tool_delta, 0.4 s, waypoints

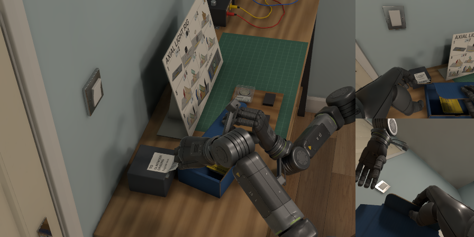R 77 1072 1183, -96 -9 28, 8 -100 -5, 0, tips 16 38 124, 21 53 125, 4 52 126, -13 51 123, -28 53 110. L 1 1049 1049, 13 84 53, 97 0 -25, 44, tips 15 -17 124, 21 -76 125, 4 -76 125, -12 -77 122, -27 -79 110. Base. Camera 1257, -3 66 75, 100 5 0

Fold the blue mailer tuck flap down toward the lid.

R500484500474481497509t500494500i500506500m500508500r500508499l500507499 L507454515488500519501t500500500i500500500m500500500r500500500l500500500 B500500500
